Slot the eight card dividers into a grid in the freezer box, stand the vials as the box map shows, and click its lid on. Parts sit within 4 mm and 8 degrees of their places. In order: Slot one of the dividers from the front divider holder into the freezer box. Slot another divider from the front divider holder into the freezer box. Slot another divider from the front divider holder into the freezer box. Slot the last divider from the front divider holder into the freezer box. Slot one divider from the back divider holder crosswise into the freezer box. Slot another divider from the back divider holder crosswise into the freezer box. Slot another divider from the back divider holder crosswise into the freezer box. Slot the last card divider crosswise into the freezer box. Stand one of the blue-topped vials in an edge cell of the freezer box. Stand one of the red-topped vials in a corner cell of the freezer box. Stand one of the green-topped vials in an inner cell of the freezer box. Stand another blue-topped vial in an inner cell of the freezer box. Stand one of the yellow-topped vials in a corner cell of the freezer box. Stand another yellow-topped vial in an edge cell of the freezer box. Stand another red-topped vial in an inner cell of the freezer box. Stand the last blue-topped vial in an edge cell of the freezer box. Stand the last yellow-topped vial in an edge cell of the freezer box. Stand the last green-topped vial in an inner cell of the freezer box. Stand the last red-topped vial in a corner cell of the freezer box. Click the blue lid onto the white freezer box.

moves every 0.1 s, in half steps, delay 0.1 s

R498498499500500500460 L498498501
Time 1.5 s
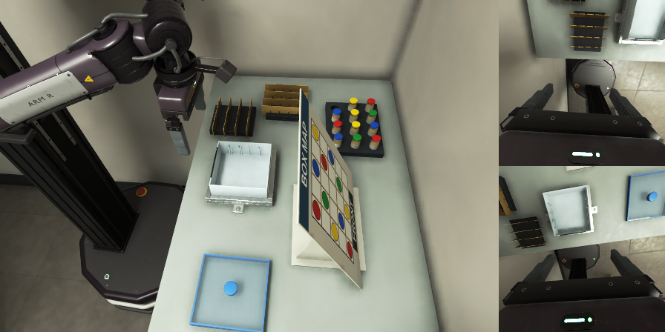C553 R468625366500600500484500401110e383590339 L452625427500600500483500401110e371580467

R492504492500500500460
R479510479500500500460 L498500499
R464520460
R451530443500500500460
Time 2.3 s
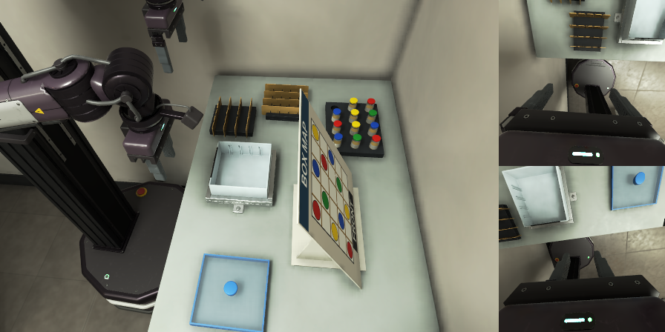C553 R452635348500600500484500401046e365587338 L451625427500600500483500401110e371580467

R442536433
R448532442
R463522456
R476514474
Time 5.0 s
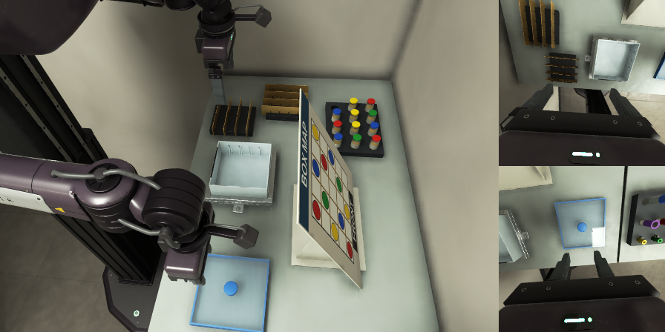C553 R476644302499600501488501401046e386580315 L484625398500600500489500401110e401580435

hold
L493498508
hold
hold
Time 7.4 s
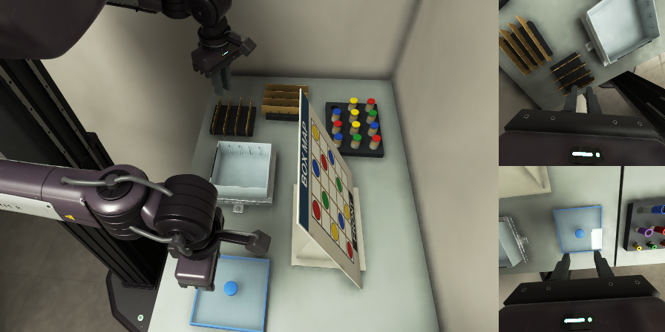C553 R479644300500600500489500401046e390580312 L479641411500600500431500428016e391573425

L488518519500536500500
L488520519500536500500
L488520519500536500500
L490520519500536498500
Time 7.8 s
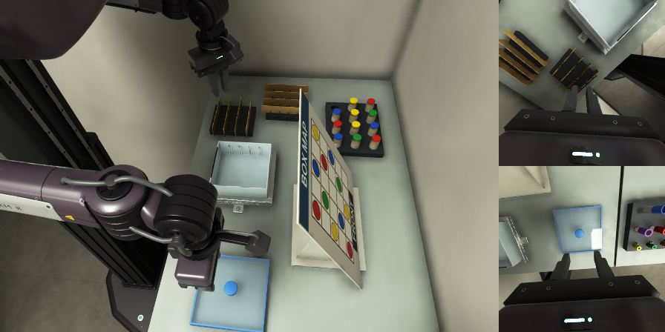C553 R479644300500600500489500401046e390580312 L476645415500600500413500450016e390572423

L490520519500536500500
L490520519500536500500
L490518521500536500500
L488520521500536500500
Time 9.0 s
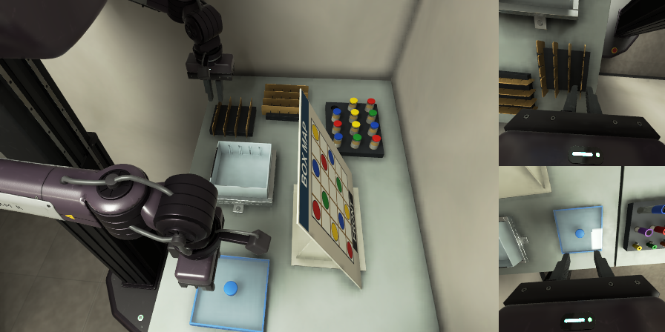C553 R479644301500600500489500401046e390580312 L471660425500600500401500512016e393570441

hold
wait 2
L500498500500502500500
hold
hold
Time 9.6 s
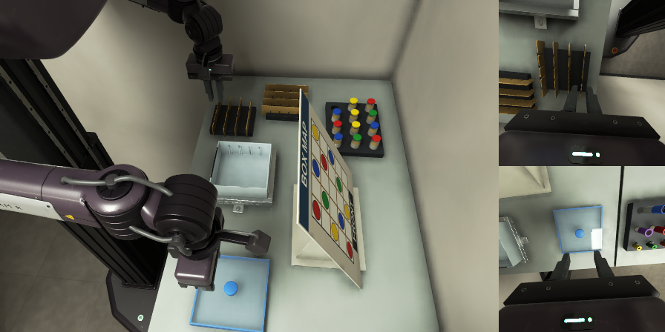C553 R479644300500600500489500401046e390580312 L471660425500600500401500512016e393570441

L498500498
hold
L497502497
L497510484500498500500
L496520474
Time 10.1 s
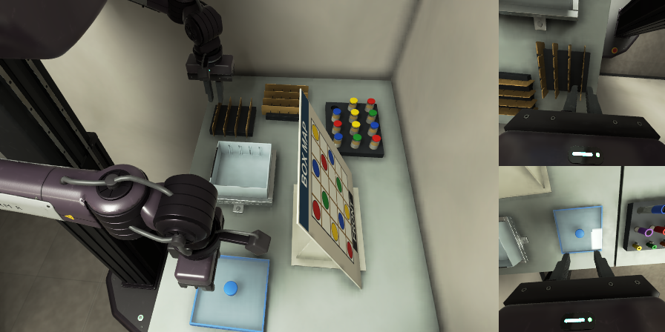C553 R479644300500600500489500401046e390580312 L471660424500600500401500512016e393570441

L497530478
L497534486
L499532494500500498500
L498526498
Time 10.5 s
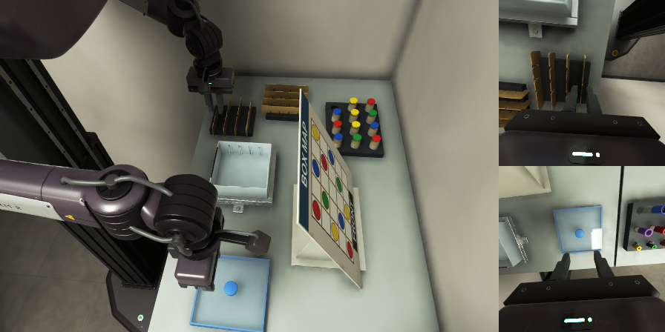C553 R479644300500600500489500401046e390580312 L471667420500600500401500512016e397571446

L498516498
hold
hold
L500498498500500500484
hold
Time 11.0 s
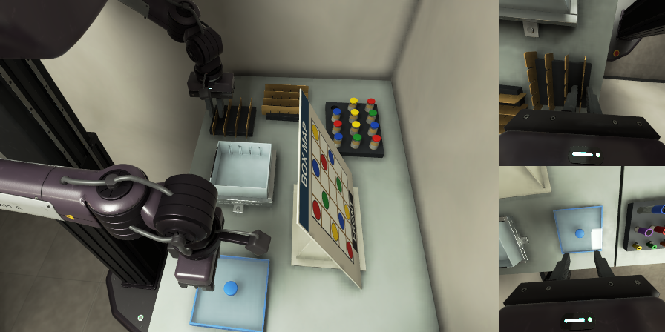C553 R479644300500600500489500401046e390580312 L471670420500600500401500512016e399571448

hold
hold
hold
hold
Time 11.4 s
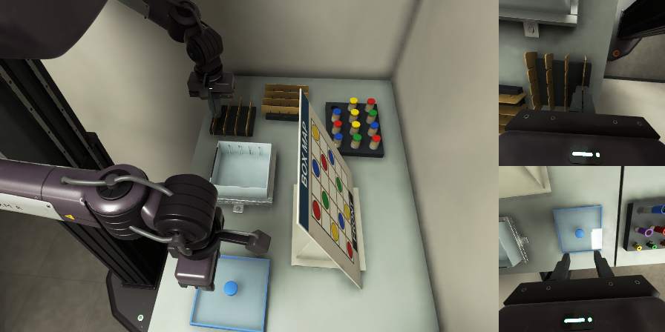C553 R479644300500600500489500401046e390580312 L471670420500600500401500512000e399571448

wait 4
L498498498
hold
hold
hold
L498478500
L498456500e475492481
L497434497
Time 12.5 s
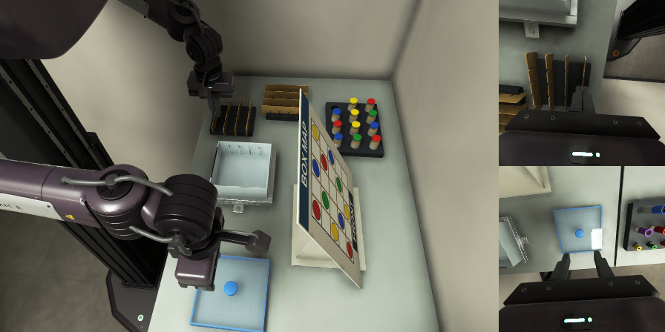C553 R479644301500600500489500401046e390580312 L471668420500600500401500512000e398571448

L501422485
L508442451
L516472415
L520490397
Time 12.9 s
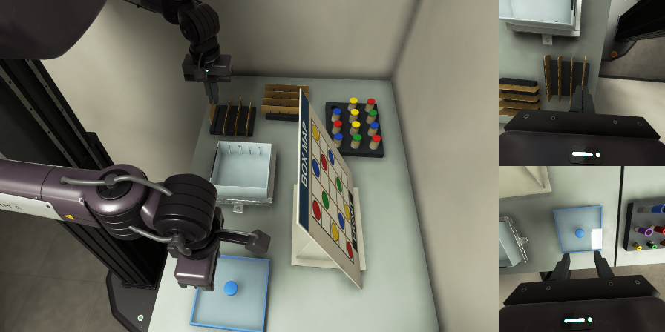C553 R478644300500600500489500401046e390580312 L471654415501600500401501512000e393570441

L522498393
L520502393
L518500396
L515500400
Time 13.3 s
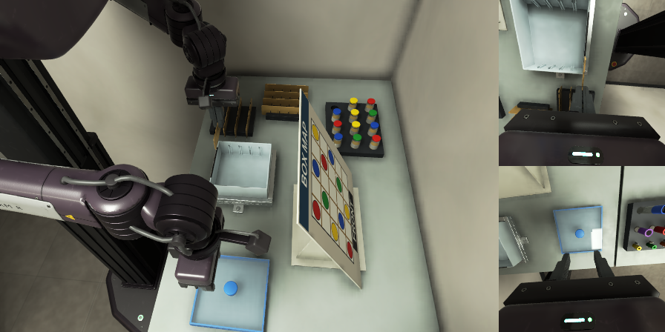C553 R479644301500600500489500401046e390580312 L476653392500600500401500512000e408578446

L512500413
L509500441
L505498466
L499498486
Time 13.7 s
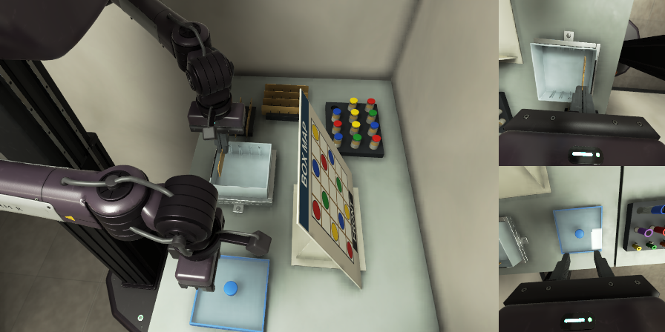C553 R479644300500600500489500401046e390580312 L480653374500600501401500511000e421585441

hold
L498500502
hold
hold
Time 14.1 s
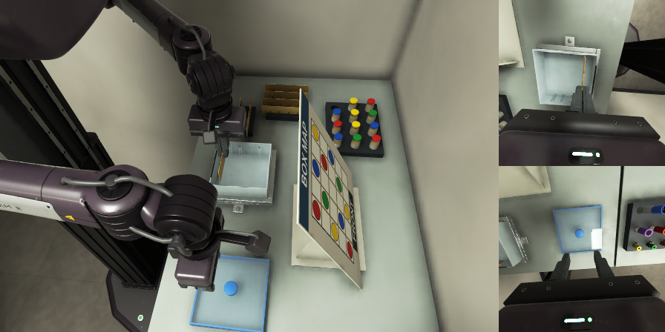C553 R479644300500600500489500401046e389580312 L480653372500600500401500512000e422585440

hold
hold
L498508500500498500500
L498520500
L498526500
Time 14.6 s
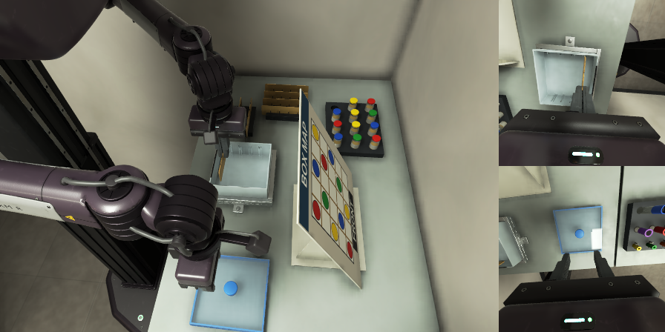C553 R479644300500600500489500401046e390580312 L480654372500600500401500511000e422586440

L498526500
L498528500
L498528500
L498528500
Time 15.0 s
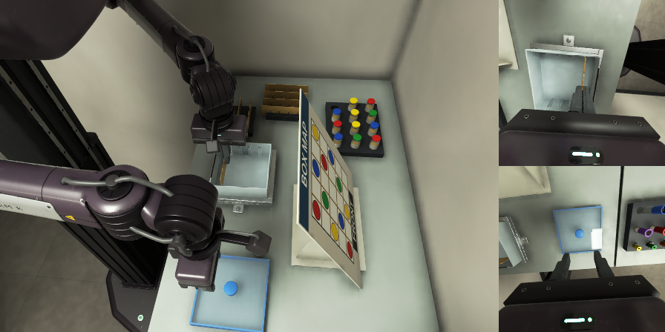C553 R479644300500600500489500401046e390580312 L480660372500600500401500511000e425586440

L498526500
L498524500
L498522500
L498512500
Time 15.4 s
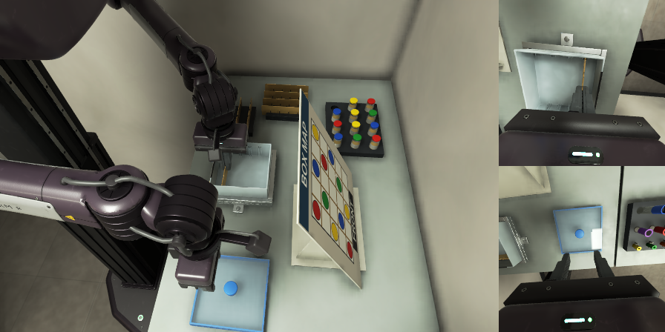C553 R479644300500600500489500401046e390580312 L480666372500600500401500511000e427586440

L498502500
hold
hold
L498500500500500500516
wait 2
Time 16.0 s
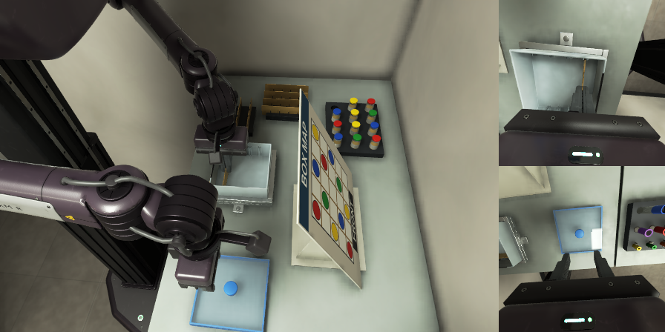C553 R479644300500600500489500401046e390580312 L480668372500600500401500511000e428586440

hold
L498500500
hold
L498486500
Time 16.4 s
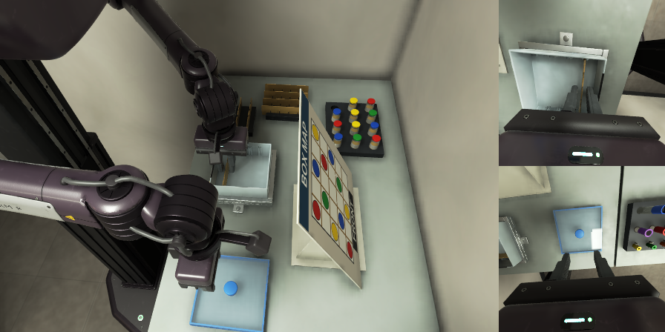C553 R479644300500600500489500401046e390580312 L480668372500600500401500511017e428586440

L498464500
L498446509
L499440523
L497454552
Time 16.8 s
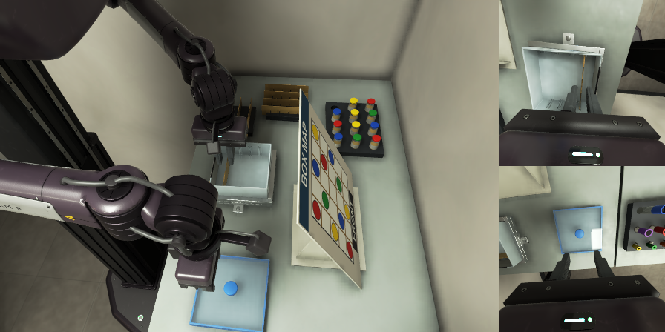C553 R479644300500600500489500401046e389580312 L480660373500600500401500511017e425586441

L496478585
L496494605
L496500611
L496500611
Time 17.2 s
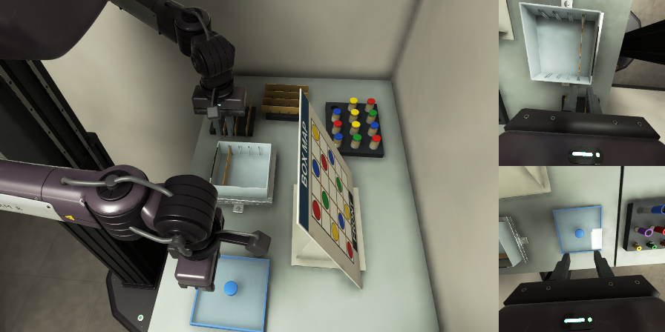C553 R479644300500600500489500401046e389580312 L479655392500600500401500511017e411581443

L497500609
L496506605
L497518599e475492460
L498528574500502500500e492498483
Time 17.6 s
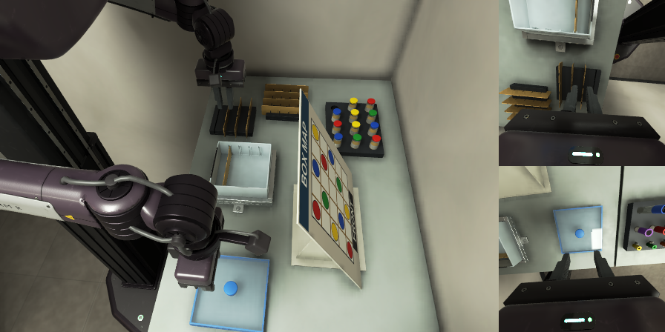C553 R479644300500600500489500401046e390580312 L479656416500600500401500511017e398576436

L498534539e508500517
L500528516502500500500e510500528
L499514504e503500516
hold
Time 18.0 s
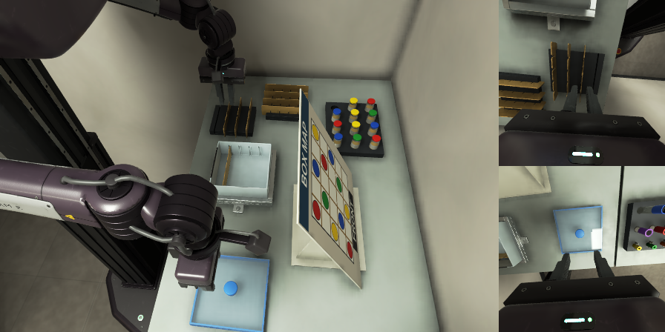C553 R479644301500600500489500401046e390580312 L478663424500600500401500512017e398576436

hold
hold
hold
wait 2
L499504484
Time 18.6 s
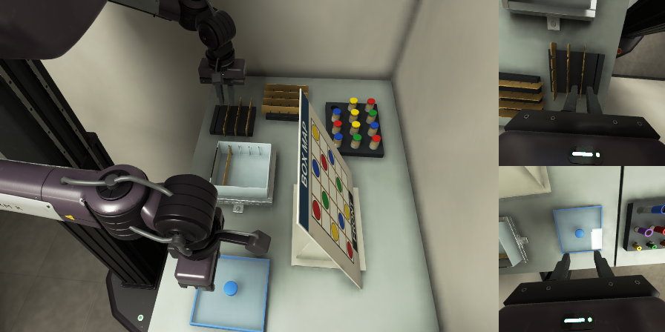C553 R479644300500600500489500401046e390580312 L478663424500600500401500512017e398576437

L498510472
L497518476
L497526488
L499528496
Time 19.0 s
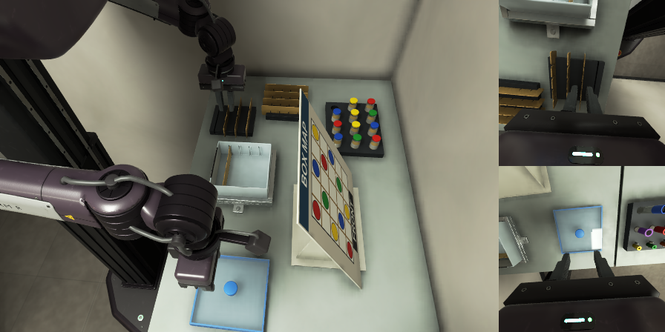C553 R479644300500600500489500401046e390580312 L478665420500600500401500512017e400576440

L500524498
L498514498
hold
hold
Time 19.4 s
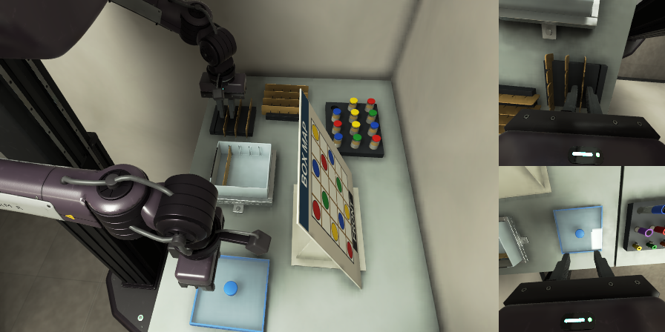C553 R479644301500600500489500401046e390580312 L478670419500600500401500512017e402576442

L500498500500500500484
hold
hold
hold
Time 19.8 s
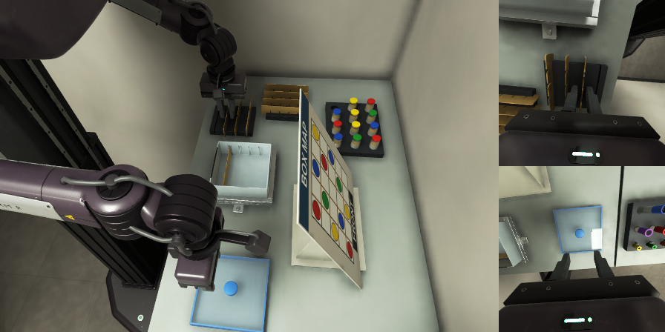C553 R479644300500600500489500401046e390580312 L478670419500600500401500512017e402576442

hold
hold
hold
hold
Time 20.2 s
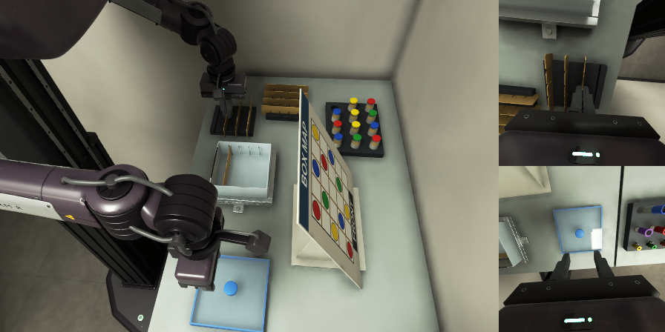C553 R479644300500600500489500401046e390580312 L478670419500600500401500512000e402576442

L498478500
L498456498
L499434494
L501424485
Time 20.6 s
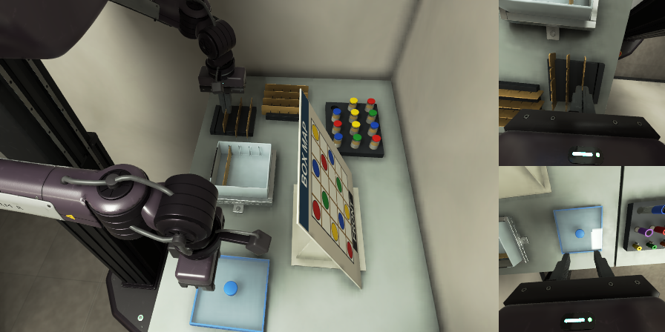C553 R479644301500600500489500401046e390580312 L478664419500600500401500511000e400576440

L506442452500500500500
L512470415
L517488398
L518498394
